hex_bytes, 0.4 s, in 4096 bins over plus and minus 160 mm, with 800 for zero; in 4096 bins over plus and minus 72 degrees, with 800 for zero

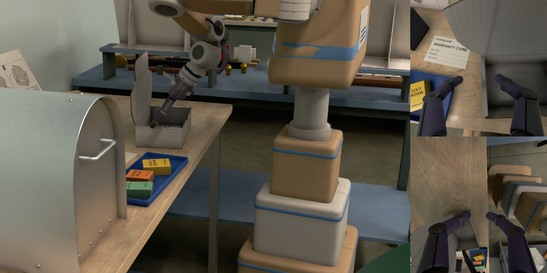R 31 405 1822, -5 99 -13, 94 0 -35, 28, tips 0 -23 146, 0 22 147. L -130 488 1528, -58 81 8, 10 -2 99, 60, tips 0 39 146, 0 -38 146. Base. Camera 580, 1 33 94, 100 -2 0

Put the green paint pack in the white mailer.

800800800800800800C7E8008008008008008007C84DA7299F071745A84E800800800800800800800800800
